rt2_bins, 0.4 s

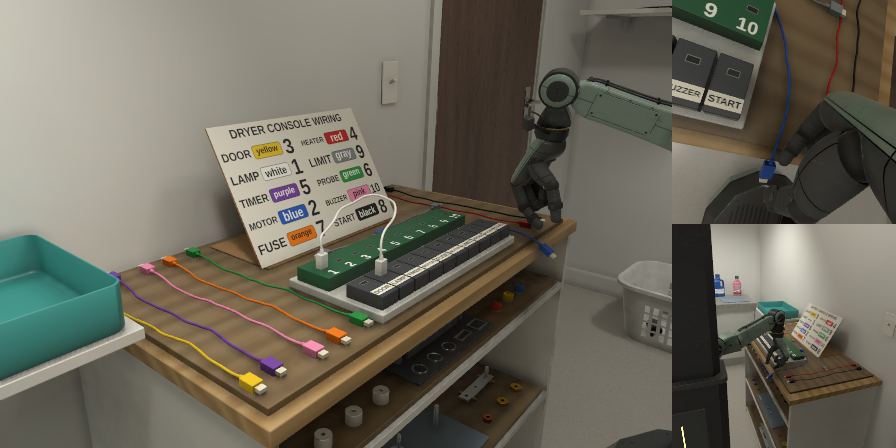R 239 -402 915, 15 50 -85, -32 -79 -52, 15, tips 20 32 148, 21 80 150, 8 52 89, -14 49 80. Base. Camera 1334 -3 1267, -71 -63 -32, -67 74 0

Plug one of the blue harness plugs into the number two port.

0 128 127 128 126 98 230 222 128 128 128 128 128 128 128 128 128 128 128 128 128 128 128
